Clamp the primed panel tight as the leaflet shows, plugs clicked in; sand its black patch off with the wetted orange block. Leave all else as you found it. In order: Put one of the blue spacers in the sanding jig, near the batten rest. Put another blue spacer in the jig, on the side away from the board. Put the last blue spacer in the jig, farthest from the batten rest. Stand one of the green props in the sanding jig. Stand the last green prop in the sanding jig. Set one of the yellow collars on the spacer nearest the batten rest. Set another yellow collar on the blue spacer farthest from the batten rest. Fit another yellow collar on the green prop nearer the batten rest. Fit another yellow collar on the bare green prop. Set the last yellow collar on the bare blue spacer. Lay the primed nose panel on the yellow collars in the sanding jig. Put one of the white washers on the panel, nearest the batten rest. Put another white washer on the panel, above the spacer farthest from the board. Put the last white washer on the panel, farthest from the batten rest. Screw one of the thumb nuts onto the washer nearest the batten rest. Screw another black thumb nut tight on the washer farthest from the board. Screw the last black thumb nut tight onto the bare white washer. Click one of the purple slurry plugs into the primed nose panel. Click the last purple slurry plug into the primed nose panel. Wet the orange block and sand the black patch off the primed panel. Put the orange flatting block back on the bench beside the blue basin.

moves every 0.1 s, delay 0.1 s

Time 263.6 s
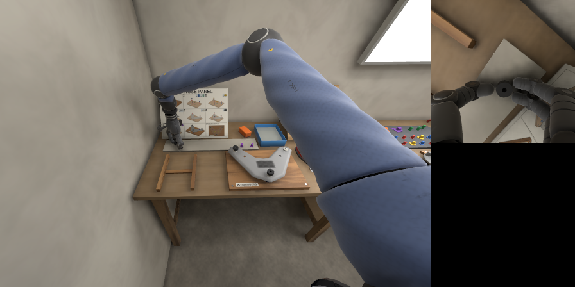C540 R442648422500600499443500582033t500472659i515527660m485527660e533521375

hold
Rt500504500i500495500m500495500
Rt500503500i500495500m500495500
Ri500495500m500495500
Rt500498500i500500499m500495500
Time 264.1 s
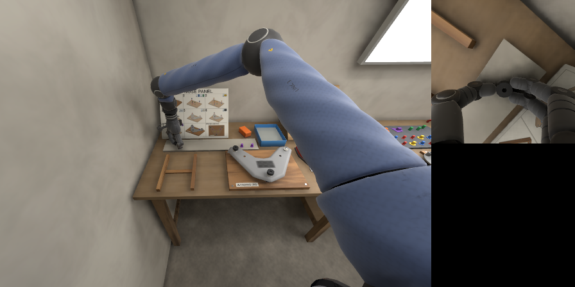C540 R442648422500600499443500582022t500476659i515521660m485521660e533521375

Ri500501500m500498500
Rt500503498i500497499m500499499
Rt500506497i500495498m500498498
Rt500504498i500496499m500499499
R499498499t500504499m500498499
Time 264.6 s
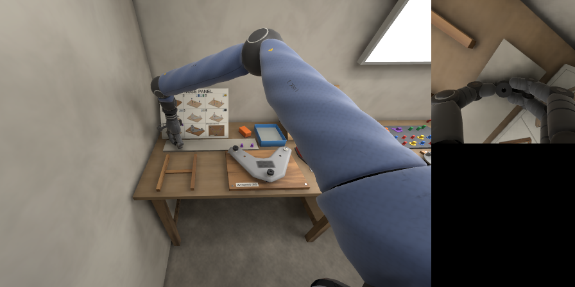C540 R442648422500600499443500582020t500477658i515520660m485519660e533521375

R499496499t500504499i500496499
R499492499i500496498m500497499
R499488498t500505498i500494498m500496499
R502481498500498500500
R508473498500495499500
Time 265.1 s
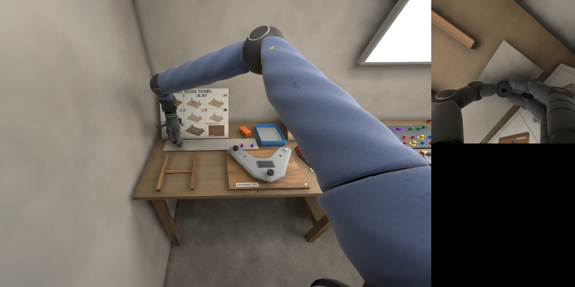C540 R442645422500600499443500582020t500477658i515520660m485518660e534520374

R520470496500488499500e516477495
R535475493500479500500e530471494
R547481491500471500500
R551488491500465500500t500506498i500494497m500496498
R552493491500460499500t500507497i500493497m500495498
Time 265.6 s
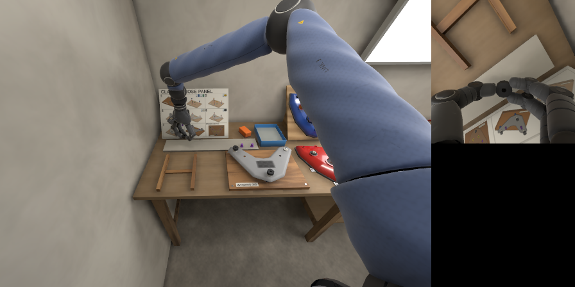C540 R459632419500600500417500556019t500477658i515520660m485518660e547506372

R553495490499456499500e536476489
R551495490499454499500e533475487
R550494491500452499500e532476486
R547495491500452499500e529477485
R544495491499453499500e524479485
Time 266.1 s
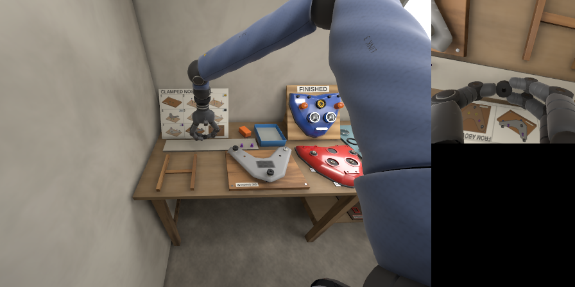C540 R484630416500600500401500484019t500477658i515519660m485518660e569492365

R543495492499454499500e522480485
R541495493500454499500e521481485
R540496493500454500500e520482484
R539496492500456500500e517483485
R538495492500457499500e520488487
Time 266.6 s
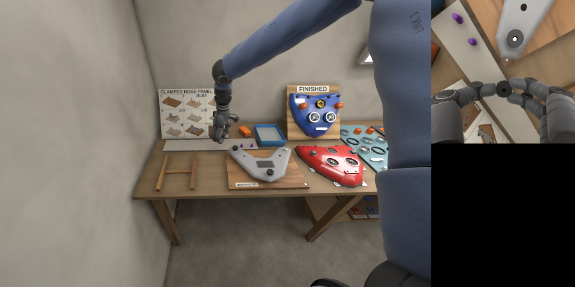C540 R509629412500600500456500410019t500477658i515519660m485518660e582479356

R536495493500457499500e528498491
R537496493500458499500e536506492
R537496493500458500500e538508492
R536496492500459499500e538509492
R536496493500459499500e537510491
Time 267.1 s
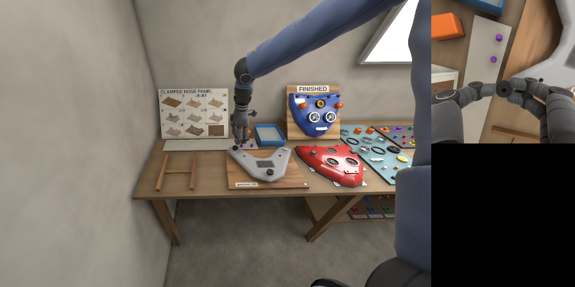C540 R530627409499600500534500406019t500477658i515519660m485518660e599477349

R536496493500460499500e537511490
R537496493500460499500e538512488
R538495493500460499500e539514487
R540496492500461499500e539515486
R541495492500461499500e540515484
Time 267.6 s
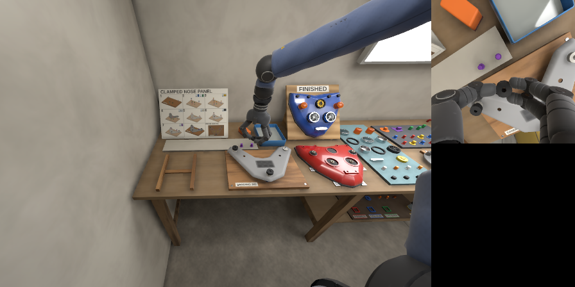C540 R551625406500600501589501454019t500477658i515519660m485518660e620482342

R543495491499461499500e540517482
R545496491499462499500e542521480
R545497492500465500500e545530480
R545497492500468500500e547538480
R540501492500475499500e540541484
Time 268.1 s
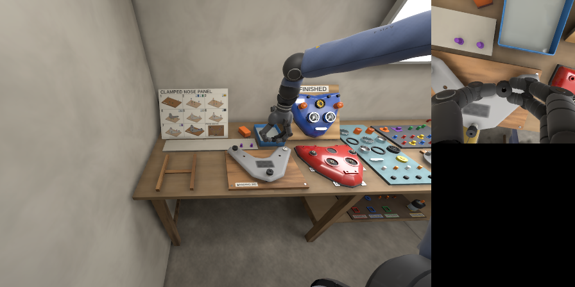C540 R575624402499600500598501522019t500477658i515519660m485518660e644493331

R533505494500481499500e532539488
R523509495500486499500e522532493
R514511497500490499500e512521497
R506511497500494499500t500506498i500492496
R502508498t500504499i500494497m500497499
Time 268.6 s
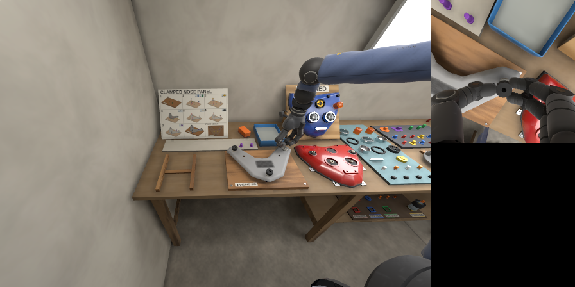C540 R589629400499600499587501549019t500477658i515519660m485518660e660510324

hold
hold
R499498499t500505498
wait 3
R499499499
R499500499
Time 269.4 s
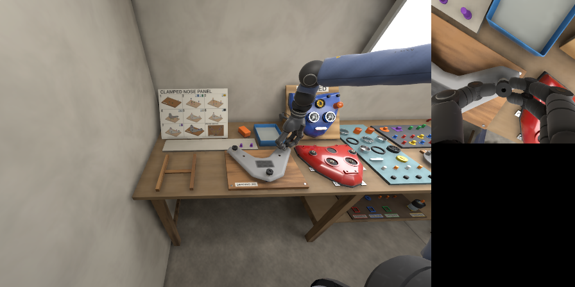C540 R589631400500600499587501550019t500477659i515519660m485518660e660511325

R499502499
R499503499
R500504499
R500503499
hold
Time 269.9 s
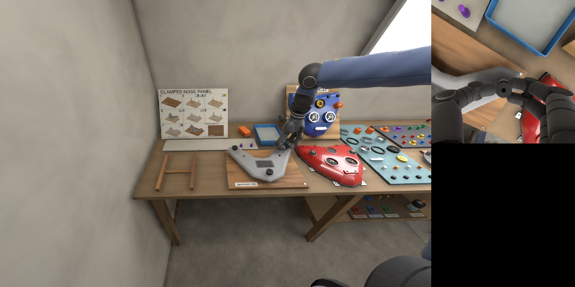C540 R589633400500600499587501550019t500477659i515518659m485518660e660512325

R499499500
Rt500507497m500496498
Ri500494498m500495498
R499499500500503499500t500508496i500493497m500495497
R499499500500507499500
R499499500500515500500
R499499500500524500500
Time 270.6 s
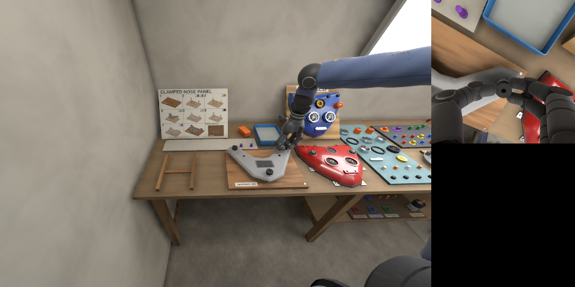C540 R589633400500600499589500546018t500477659i515518659m485518660e660512326

R499499500500534500500e500504502
R499499500500543500500
R499498500500548500500
R500498500500549500500e501507502
R500499500500549499500
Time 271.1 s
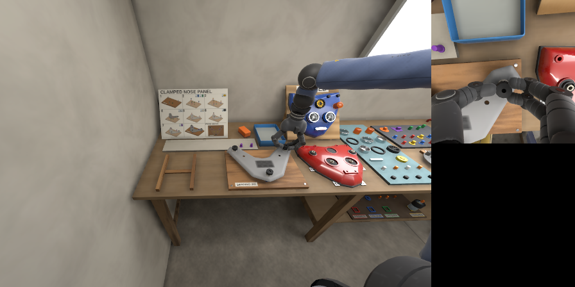C540 R589633400500600500598500481018t500477658i515518659m485518659e661515326

R500499500500549500500
R500499500500549500500e502508501
R500499500500549500500
R500499500500548500500e501506501
R500499500500548500500
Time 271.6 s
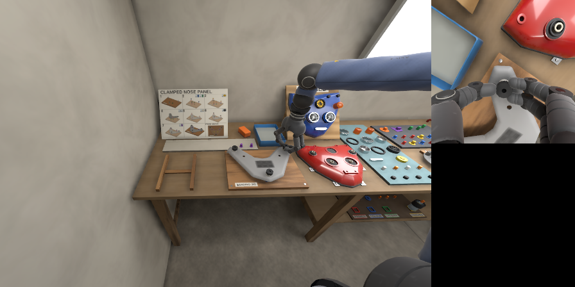C540 R589633401500600500546500411018t500477658i515519659m485518659e662518326

R500498499500549500500
R500498499500549500500e502506500
R500499499500548500500
R500499499500548500500
R500499499500549500500e501506501
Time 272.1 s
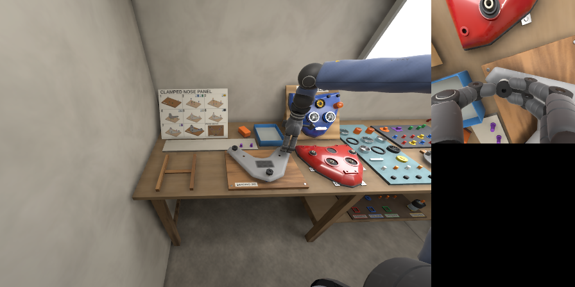C540 R590633401500600500459500409018t500477658i515519659m485518659e663521326

R500499499500549500500
R499499499500548500500e501505501
R499499499500548500500
R499499498500548500500e501504500
R499499498500548500500
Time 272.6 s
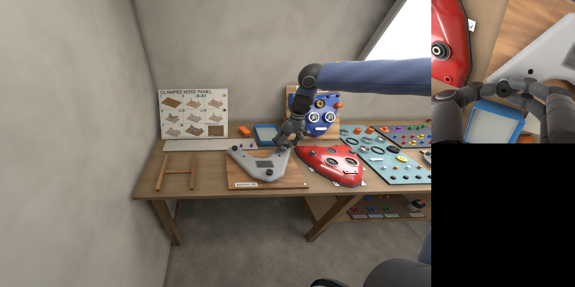C540 R590633401500600500405500468018t500477658i515519659m485518659e664523326

R499498499500548500500
R499499499500548500500e502506500
R499499499500548500500
R499498499500548500500
R498499499500548500500e502506500
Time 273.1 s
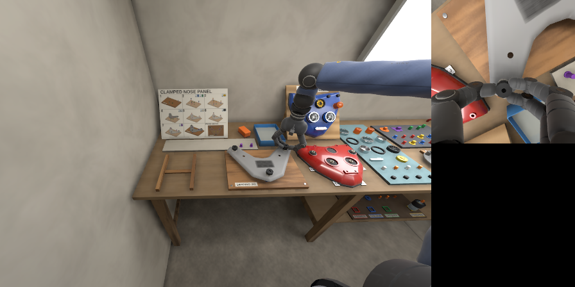C540 R590633400500600500422500562018t500477658i515518659m485517659e664525326

R498499499500548500500
R498498499500548500500e500503501
R498499499500548500500
R498499500500546500500e499500501
R499499500500538500500e498493500
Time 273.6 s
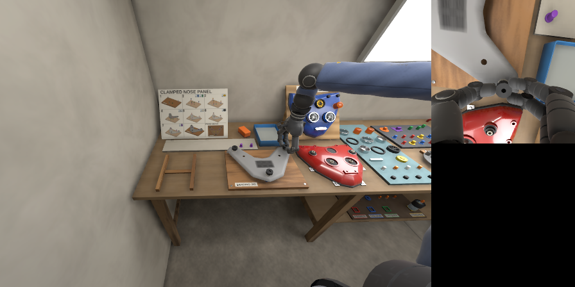C540 R590633400500600499500501600018t500477658i515518659m485517659e665528326

R499498500500528499500e498492500
R499498500500515499500
R499499500500505500500
hold
hold
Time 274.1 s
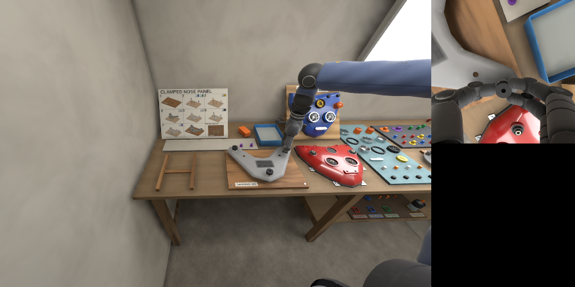C540 R590633400500600499542501591018t500477658i515518659m485517659e664525326

R499498499500500500500
hold
hold
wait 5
R499498499500498500500i500495498
R499499499500495500500t500504498i500497499m500498499
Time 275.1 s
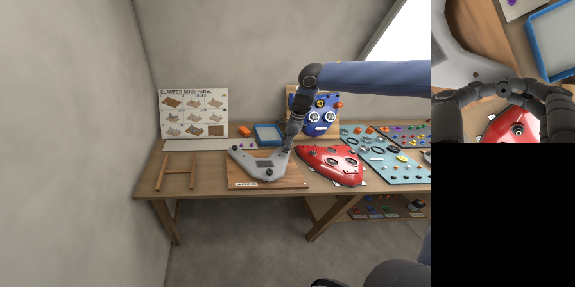C540 R590633400500600499543501590018t500477658i515518659m485517659e664525326

R499499499500489500500t500499500i500501500m500501500
R499499499500481500500t500498500i500501500m500502500
R499499499500469500500t500497500i500503500m500503500e499499501
R499499499500458500500t500496500i500504500m500504500
R499498499501453500500t500496500i500506500m500507500e499498500
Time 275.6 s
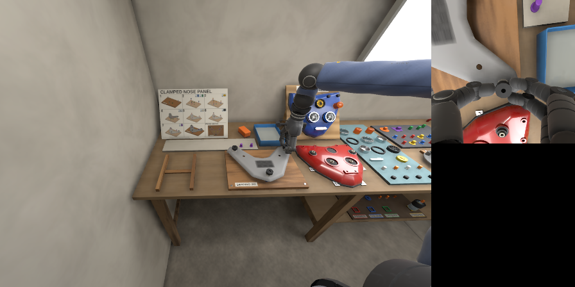C540 R590633400500600499505501600024t500474659i515521659m485520659e664525326

R500498499501453500500t500499500
R500497499500452500500m500504501e499496500
R500498499500452499500i500501501m500501501
R500498499500452499500e498496501
R500499499500452500500
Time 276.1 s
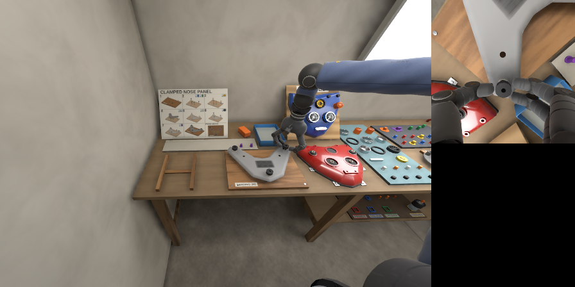C540 R590633400500600499425501566032t500472658i515526660m485526660e664523326

R499498500500452500500e500496499
R500499499500452500500
R499498500500453500500e499496500
R499499500500452500500
R499498500500452500500e499496500
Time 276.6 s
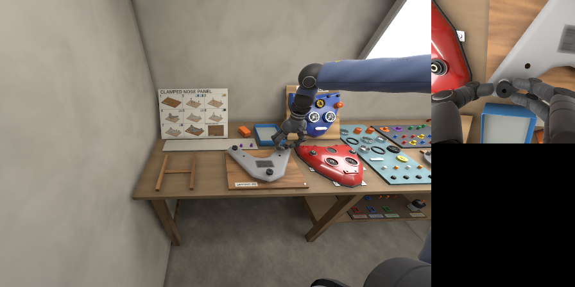C540 R590633400500600499401500483031t500472658i515526660m485526660e663520326

R499498499500452500500
R498498499501453500500e498495500
R498499499500452500500
R499498499500452500500
R499498499500453500500e499496500
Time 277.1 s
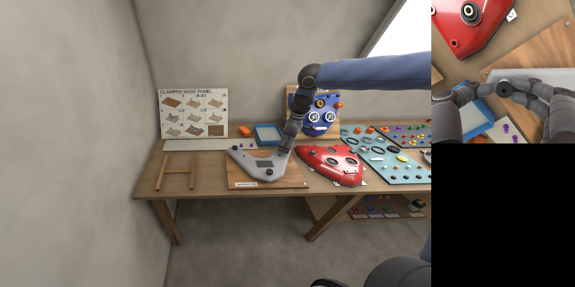C540 R590633401500600499453499412031t500472658i515526660m485526660e661517326

R499498499500453500500
R498498499500452500500e498495500
R498499499500452500500
R499498499501452500500e498495500
R499497499501452500500
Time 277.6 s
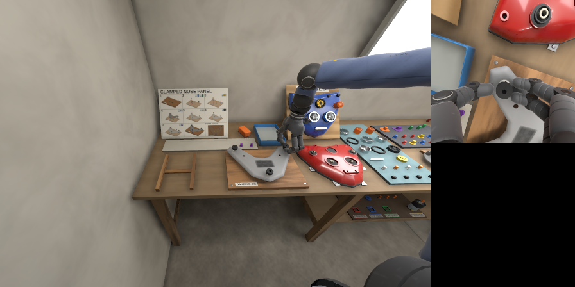C540 R589633401500600499539499408031t500472658i515526660m485526660e660514326

R498498498500452500500e498495500
R498499498500453500500
R499498499500453500500e498495500
R499498498500452500500
R499498498500452500500e497494500
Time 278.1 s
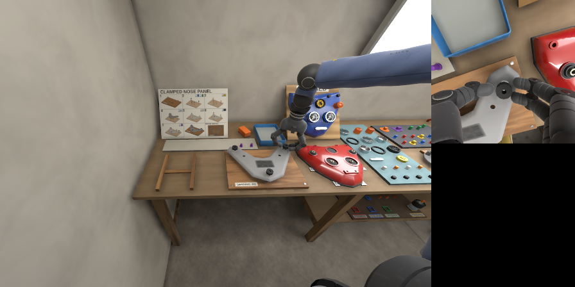C540 R589633401500600499596499473031t500472658i515526660m485526660e659510326

R499499498500453500500
R499498498500453500500e497494500
R499498498500455500500
R499498498500462500500e505510500
R500499498500473500500e510521500
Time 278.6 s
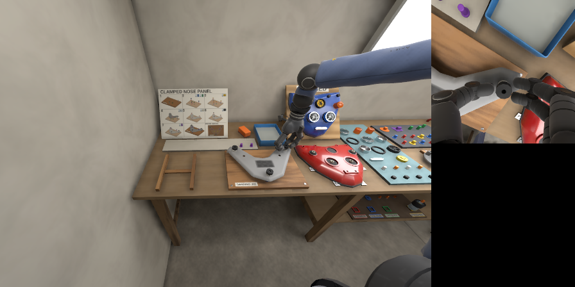C540 R589633400500600499586500550031t500472658i515526660m485526660e657506326

R500500499500487500500
R499499499500497500500
hold
hold
R499498499500502500500t500505500i500495500m500495500
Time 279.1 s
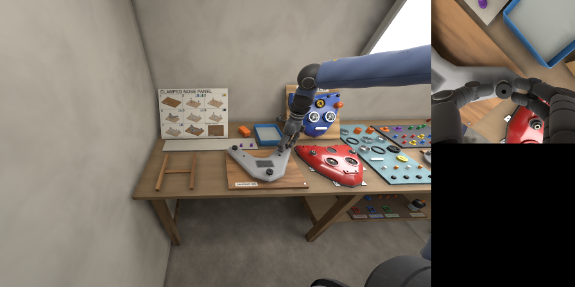C540 R589633400500600499572500570031t500472658i515526660m485526660e659511326

R500498499500503500500
R499498498500504500500t500505500i500495500m500495500
R499498498500505500500t500498500i500495500m500495500
R499499499500506500500i500495500m500499500
R499499499500508500500t500500499i500499499m500499499
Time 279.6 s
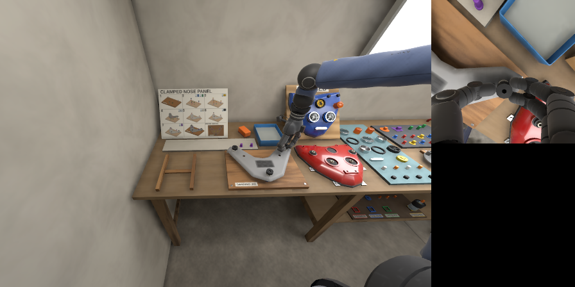C540 R589633400500600499576500565023t500475659i515520660m485521661e659511326

R499499499500515500500t500505498i500498498m500497498
R499498499500524500500t500508497i500495497m500494497
R499498499500535500500
R499498499500544499500t500505498i500496498e502506501
R499498499500548499500
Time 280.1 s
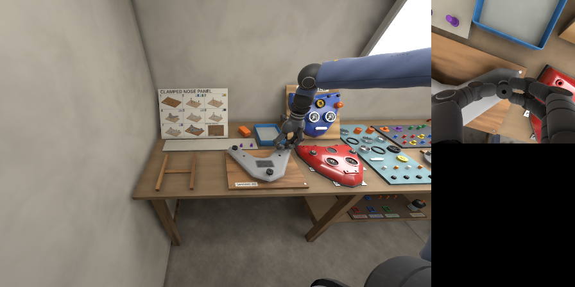C540 R589633400500600499594501533019t500478658i515518659m485520660e660514326

R499498500501549500500t500506497i500495498m500494497e502507501
R499498500501549500500
R499498499500549500500t500507497i500494498m500492497
R499498499500549500500e502508501
R499498500500549500500t500507497
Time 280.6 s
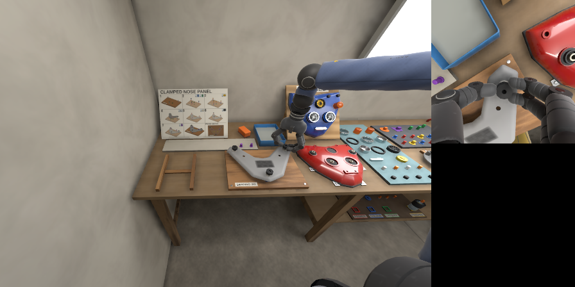C540 R589634401500600499579500438018t500478658i515518659m485520659e661517326

R499498500500549500500e501505501
R500498499500549500500
R499498499500550499500
R499498500500549499500e501507502
R500498500500548500500e501504500
